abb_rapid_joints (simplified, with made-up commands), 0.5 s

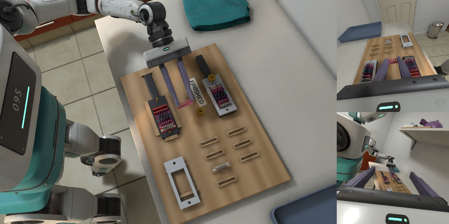R joints -12 45 55 117 -38 94 -60, 290 -302 332, 26 96 -7, 93 -24 27, 128. L joints 34 48 -35 107 -86 59 -42, 489 94 108, 24 -80 -55, -96 -28 -1, 33. Torso joints 326. Camera 486 -292 849, -6 43 -90, 99 -7 -10
T_ROB_R: MoveAbsJ [-12.0,44.9,55.4,116.8,-38.2,93.9,-60.0], v10, fine, tool0;
T_ROB_R: g_MoveTo 128.0;
T_ROB_L: MoveAbsJ [33.9,48.2,-34.8,107.3,-86.5,59.3,-41.8], v10, fine, tool0;
T_ROB_L: g_MoveTo 33.5;
Set_torso [325.6];

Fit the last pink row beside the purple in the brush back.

T_ROB_R: MoveAbsJ [-12.0,44.9,55.4,116.8,-38.2,93.8,-60.0], v10, fine, tool0;
T_ROB_L: MoveAbsJ [18.4,58.3,-31.4,120.2,-85.6,50.0,-43.4], v200, fine, tool0;
T_ROB_L: g_MoveTo 29.5;
